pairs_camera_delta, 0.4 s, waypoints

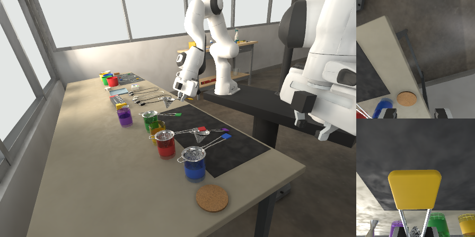R 16 -112 993, -33 92 20, 47 34 -81, 16. L 294 20 391, 0 90 43, 14 42 -90, 42. Camera 430, -10 -89 -44

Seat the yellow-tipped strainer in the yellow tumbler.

R: position x=-37 y=-17 z=-148 rotation rx=+6.0 ry=+12.4 rz=-7.2 grip=-15 | L: position x=+0 y=+0 z=+0 rotation rx=-0.1 ry=-0.1 rz=+0.1
